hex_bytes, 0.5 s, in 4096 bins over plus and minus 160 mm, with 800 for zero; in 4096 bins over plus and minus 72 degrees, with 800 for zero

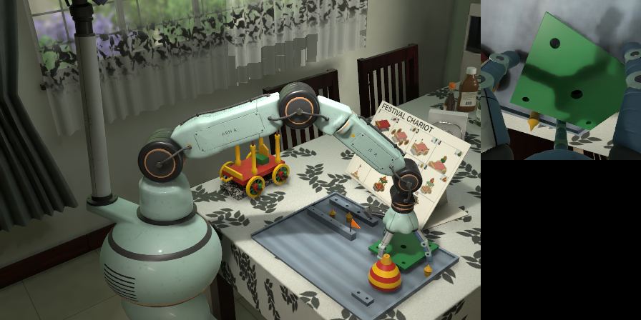R 392 934 1144, -1 100 -1, 80 1 59, 142, tips 0 -66 147, 76 44 144, -76 44 144. Base. Camera 961, -3 47 88, 100 6 0

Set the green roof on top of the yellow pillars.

8027F78028008008000628007D98007B57D381C8417CE81E800800800
